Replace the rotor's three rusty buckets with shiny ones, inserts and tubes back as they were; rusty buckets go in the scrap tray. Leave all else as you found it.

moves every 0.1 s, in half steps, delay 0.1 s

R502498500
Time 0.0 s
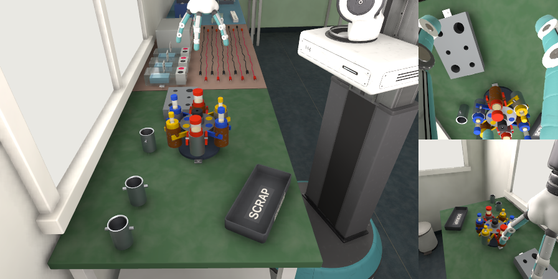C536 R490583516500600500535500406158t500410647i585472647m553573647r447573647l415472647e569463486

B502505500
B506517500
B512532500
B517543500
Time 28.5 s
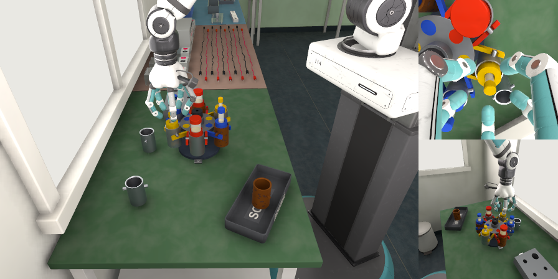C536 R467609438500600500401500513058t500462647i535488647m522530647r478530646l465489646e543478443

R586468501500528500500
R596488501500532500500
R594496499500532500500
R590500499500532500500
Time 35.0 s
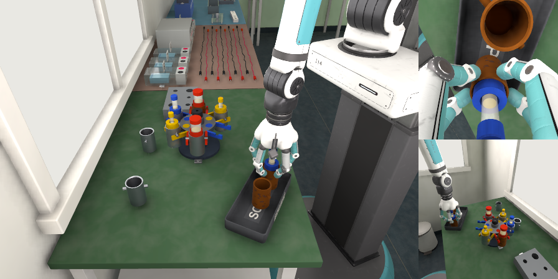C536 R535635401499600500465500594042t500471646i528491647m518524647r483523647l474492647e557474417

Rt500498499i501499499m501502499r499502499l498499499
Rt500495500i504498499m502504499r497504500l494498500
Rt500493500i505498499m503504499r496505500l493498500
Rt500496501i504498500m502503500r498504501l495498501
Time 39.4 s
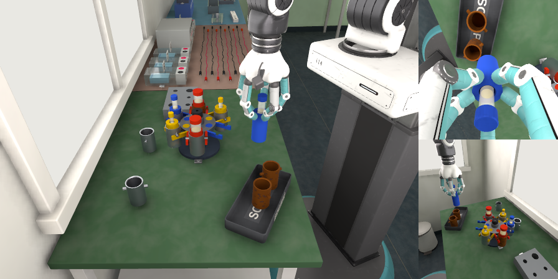C536 R519589401500600500466500594030t500478645i520493646m513517646r485519646l477493646e585459438

R388492504
R388502510500502502500
R391506516
R395508528500502502500
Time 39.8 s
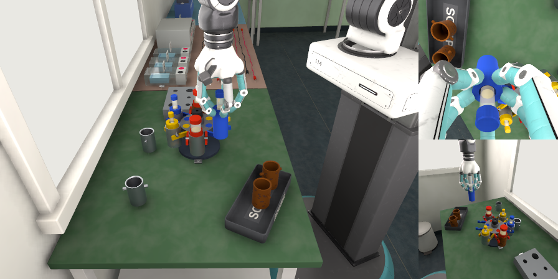C536 R497589402501600500467500594030t500478645i520494646m513518646r485519647l477493646e573462434

R398508539
R403506551500502502500r527467467
R409506561
R414508571500502502500
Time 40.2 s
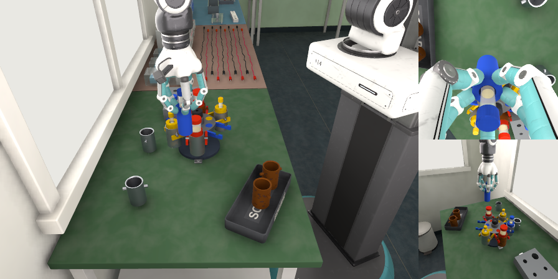C536 R475591411501600500468500595030t500478645i520494646m513518646r485519647l477493646e557469434

R420508576
R426508582
R432508586500502500500
R435516588
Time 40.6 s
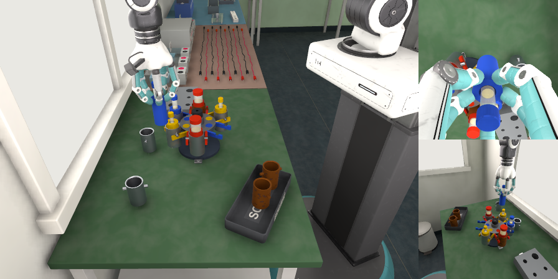C536 R458593428501600500469500595030t500478645i520494646m513518646r485519647l477493646e545477439

R438528585
R448548573
R459562556500502502500
R478558533
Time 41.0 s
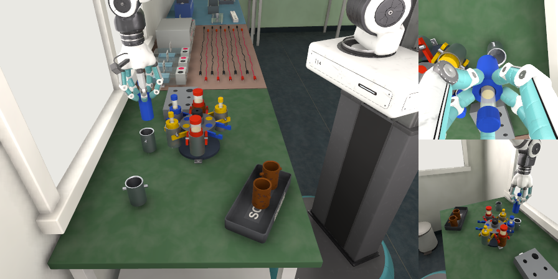C536 R445602444501600500470501595030t500478645i520494646m513518646r485519647l477493646e534487445

R493544512
R500522502
hold
hold
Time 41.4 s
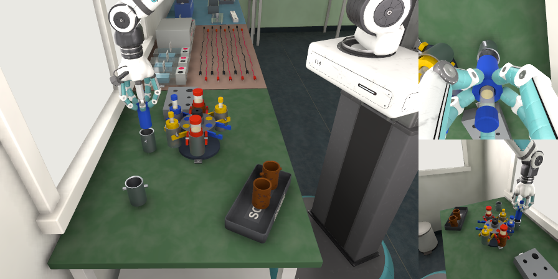C536 R443610447500600500470500596030t500478645i520494646m513518646r485519647l477493646e529493447

hold
hold
R502498500
R502498498
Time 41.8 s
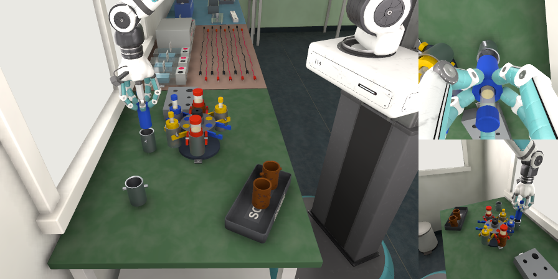C536 R443610447500600500470500596030t500478645i520494646m513518646r485519647l477493646e529493447

Rt499527482i462514469m473469468r528468467l540511468
hold
hold
R502510500502498502500
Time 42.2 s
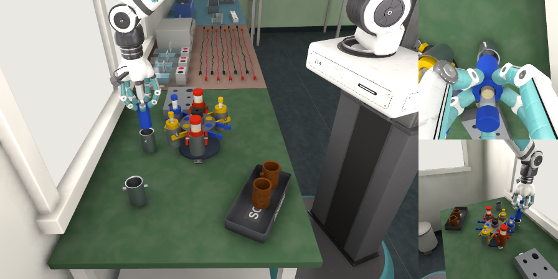C536 R443610447500600500470500596030t500478645i520494646m513518646r486519647l477493646e529493447

R502524500
R502532500502498500500
R500534500
R502544500
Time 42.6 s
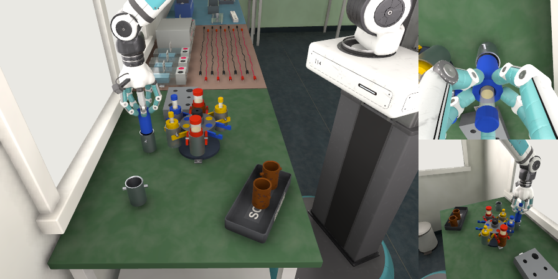C536 R442617447500600501469499595030t500478645i520494646m513518646r486519647l477493646e527496447

R504554500
R502554500
R502548500
R502536502
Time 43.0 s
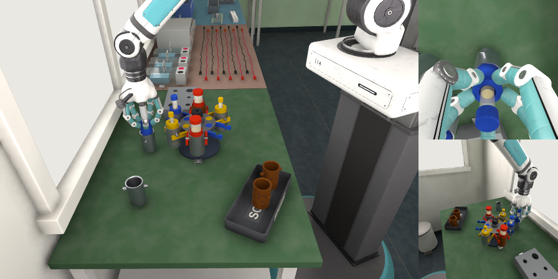C536 R443627447500600501469499595030t500478645i520494646m513518646r486519647l477493646e524501447

R502522502t499521488i470511479m478474478r523473477l533509478
R502510500t500507496i489504494m491491494r509490494l512503494
Rt500499500i500500501m500500501r500500501l500500501
Ri501500500m500501500r500501500l499500500
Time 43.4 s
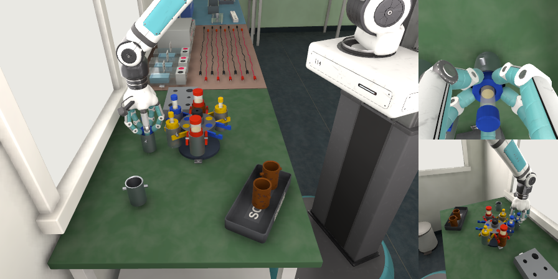C536 R443632447500600501469499595032t500476646i521493647m514519647r485520647l476493647e522504447

hold
Rt500500499i500500499m500500499r500500499l500500499
Rt500498499i502500499m501502499r499501499l498499499
Rt500492500i508498499m504507499r497505499l494497499
Rt500487501i514496499m507511499r494509499l490496500
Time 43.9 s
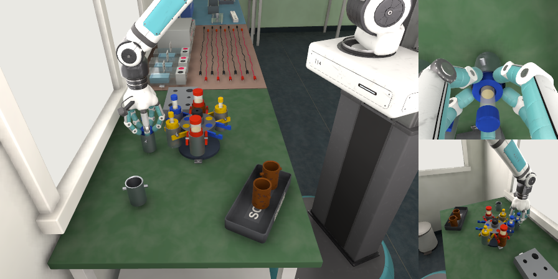C536 R443632447500600501469499595036t500475645i523493647m515520647r484522647l474493646e522504447

R502498502t500491501i511496500m506508500r495507500l492497500
Ri506498501l496498501
Rr499501500
hold
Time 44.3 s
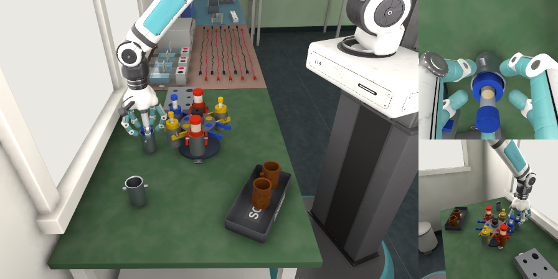C536 R443632447500600501469499595056t500464646i534489647m521529646r479529646l466489647e522504447

hold
R502506500
R502514502t500501500i497501499m499499500r501499500l502501499
R502518502498500500500t500504500i494502499m497497500r503497500l505502499
R502516502i495501500l505502500
R504510502t500504500i496501500m497496500r503497500
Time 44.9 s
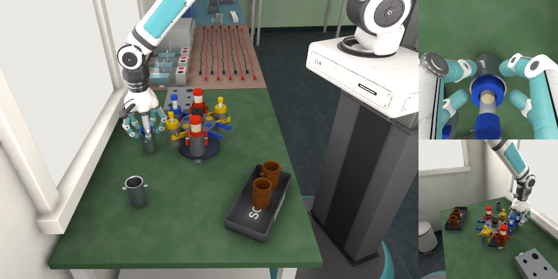C536 R443635447500600501469499595054t500465646i532490646m521529646r479528646l467489646e521506447

Rt500504500i496501500m498496500r502496500l504501500
R502498500t500504500i495502500m498496500r502496500l505501500
Rt500504500i499500500m498496500r502496500l505501500
Rt500504500i501500500m501500500r503497500l500499500
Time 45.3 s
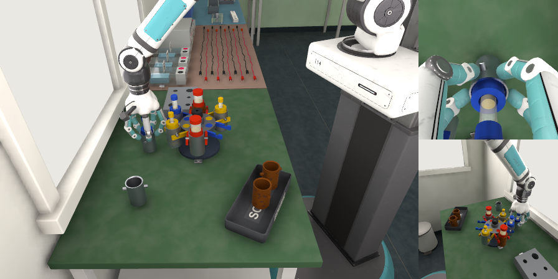C536 R443636447500600500469500595044t500470646i528491647m518525647r482524646l472491647e521507447

Rt500505498i491503496m495493497r505494497l508503496
Rt500516492i474509486m485479487r514481488l524508487
Rt500526484i461513474m477468475r521470475l537512475
Rt500529482i460513470m476466471r523467471l539512471
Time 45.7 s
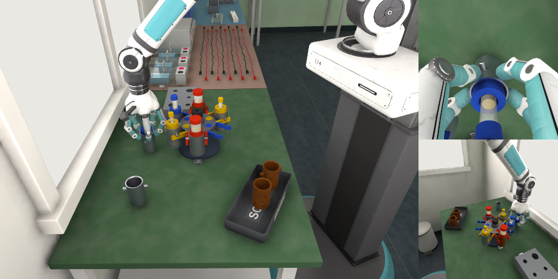C536 R443636447500600500469500595039t500473646i526491646m516523646r484522646l474492646e521507447

Rr523468472
R502494502
R502478502t500527483
R502460500i461514471l539510472
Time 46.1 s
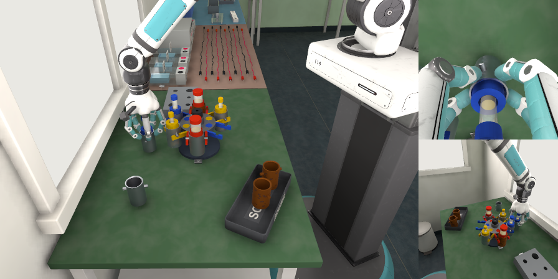C536 R443635447500600500469500595038t500474645i526491646m516523646r484522645l474493646e521506447

R502432500
R504412500500502498500
R506398498500506500500
R512394493500510500500
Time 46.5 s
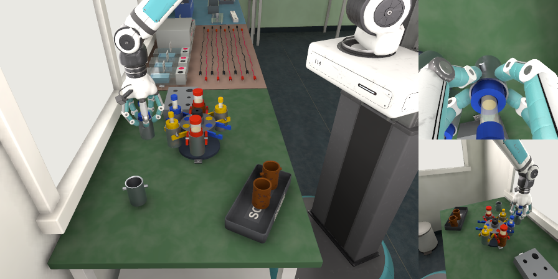C536 R443621447500600500470500595038t500474645i526491646m516523646r484522645l474492646e525499447

R521394487500512500500
R531400482500512498500
R547410473500514498500
R560422465500514500500
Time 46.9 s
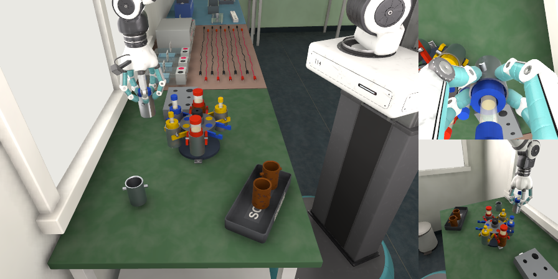C536 R448599444500600500479500598038t500474645i526491646m516523646r484522645l474492646e535486446

R576440458500516500500
R586456457500516500500
R594464465498516498500
R597464477498516498500
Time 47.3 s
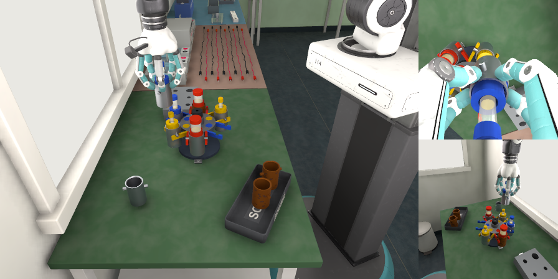C536 R465587435499600501490499600038t500474645i526491646m516523646r484522645l474492646e550473443

R600466493500516498500
R600470507500514498500
R601484517500514500500
R595506523500516500500
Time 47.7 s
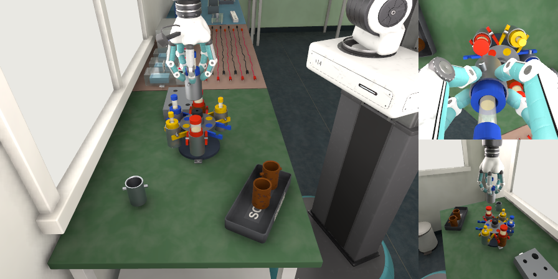C536 R486581434500600500502500600038t500474645i526491646m516523646r484522645l474492646e569463443

R577542522500514498500i462514471m478466472l539509472
R555574515500512498500
R532590508500512498500
R516590505500510500500
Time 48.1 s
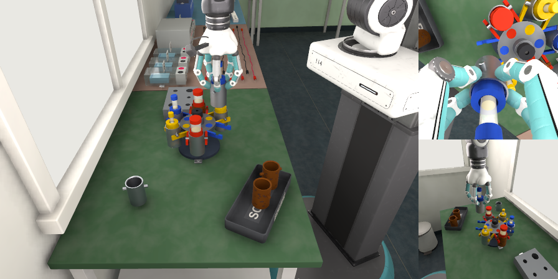C536 R502595437500600500513500599038t500474645i526492646m516523646r484522645l474492646e574461444

R508570504500506500500
R504546504500504500500
R504520504
R504504502
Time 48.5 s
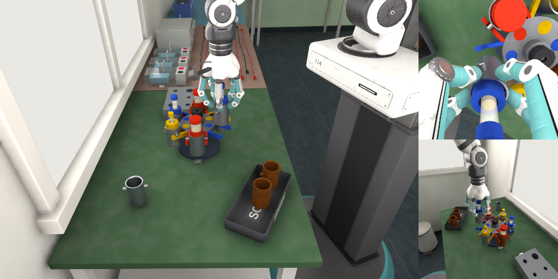C536 R503606438500600500517500599038t500474645i526492646m516523646r484522645l474492646e566464444

hold
Ri462515471m479465471
hold
hold
R500498502
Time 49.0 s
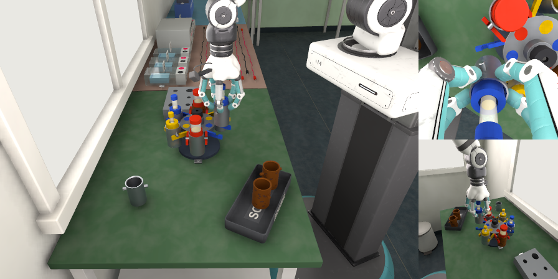C536 R503607438500600500517500599038t500474645i526492646m516523646r484522645l474492646e566464444

R500498504
hold
hold
hold
R502512500500500502500
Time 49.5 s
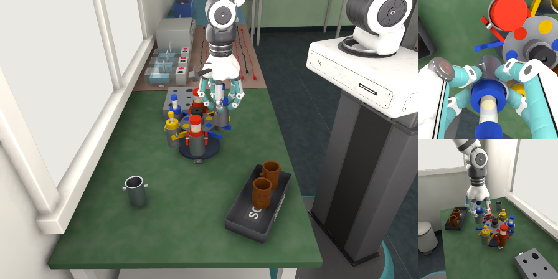C536 R503607438500600500517500599038t500474645i526492646m516523646r484522645l474492646e566464444

R502528500
R502540502498502502500
R502544502
R502548502
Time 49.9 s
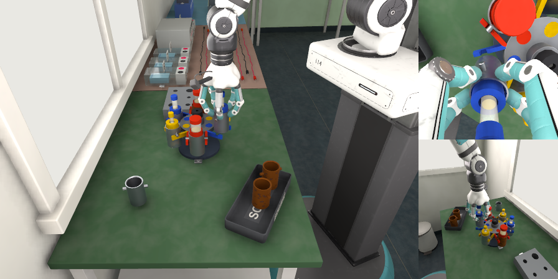C536 R503614438499600500518500598038t500474645i526492646m516523646r484522645l474492646e561466443

R502550502
R502542502
R502530502t500521488i469512480m483472480r518475481l531507481
R502514502t500508497i489505495m494489495r507491495l512503495
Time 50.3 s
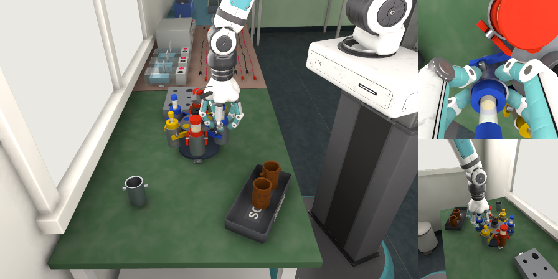C536 R503624438499600500518500598038t500474645i526492646m516523646r484522645l474492646e552471443

Rt500499500i500500501m500500501r500500501l500500501
Ri501500500m500501500r500501500l499500500
Rt500500499
Rt500500499i500500499m500500499r500500499l500500499
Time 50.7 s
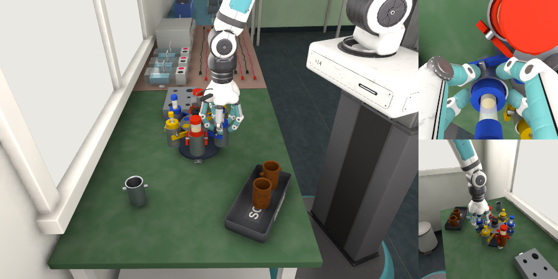C536 R503625438499600500518501598043t500471646i528491647m517525647r483524646l472492647e551472443

Rt500498499i502500499m501501499r499502499l498499499
Rt500493500i507498499m504505499r496505499l493497499
Rt500492501i508498500m505506500r495506500l492497500
Rt500495501i505498500m504504500r496505501l494498500
Rt500498501m502502501l498499501
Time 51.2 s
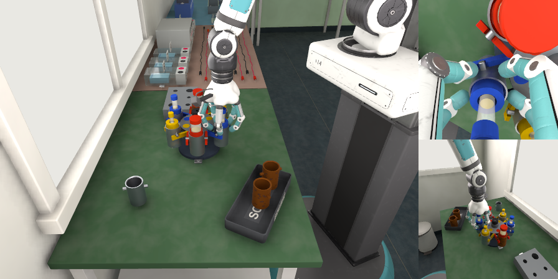C536 R503625438499600500518501598053t500465646i533489646m520528646r480527645l467490646e551472443

hold
hold
hold
hold
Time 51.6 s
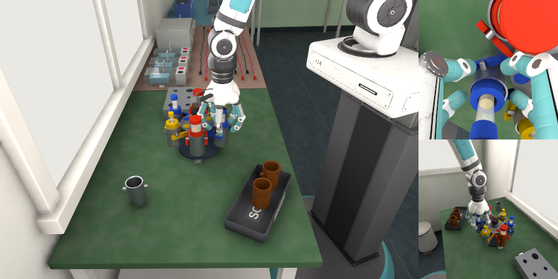C536 R503625438499600500518501598058t500463647i535488646m522531647r478530646l465489646e551472443

hold
hold
hold
hold
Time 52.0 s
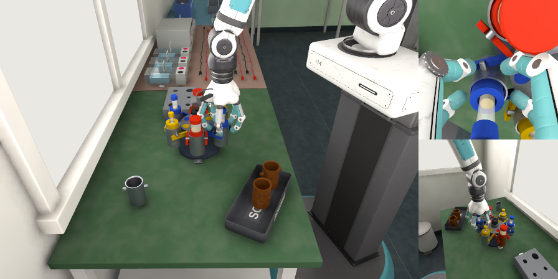C536 R503625438499600500518501598058t500463647i535488646m522531647r478530646l465489647e551472443

hold
R502482500
R502462500
R500436502
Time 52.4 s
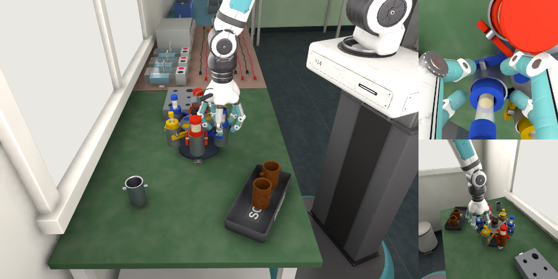C536 R503624438499600500518501598058t500463647i535488646m522531647r478530646l465489647e552471443

R500420504
R493414516500506500500
R484422533500512498500
R469446556500522498500
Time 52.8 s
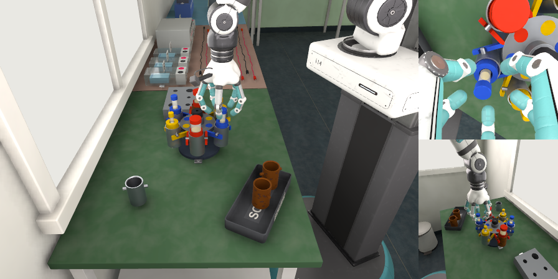C536 R502606440498600500521501598058t500463647i535488646m522530647r478530646l465489647e567463445

R460474574500530498500
R456492580500534498500
R456496578502536500500
R460500578502534500500
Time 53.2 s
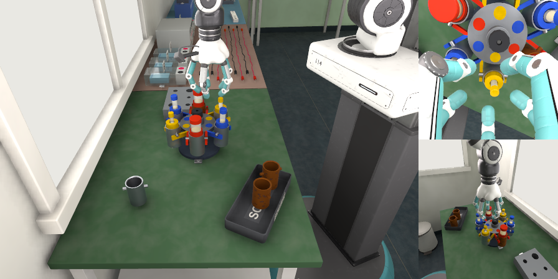C536 R494601453500600499539501592058t500463647i535488646m522530647r478530646l465489647e565464449

R462504574500530500500
R471512556500522500500
R482516535502512500500
R493510516502506500500
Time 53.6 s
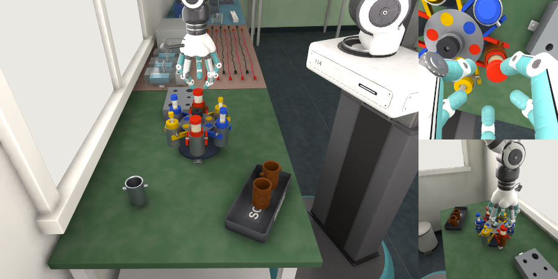C536 R486602468500600499558500581058t500463647i535488646m522530647r478530646l465489647e558468455

hold
hold
hold
hold
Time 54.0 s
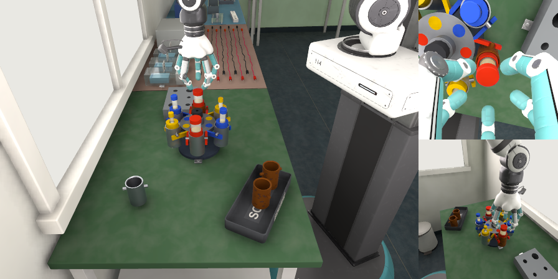C536 R485603470500600500560500580058t500463647i535488646m522530647r478530646l465489647e556469456

hold
R502516500
R502534498
R502556498
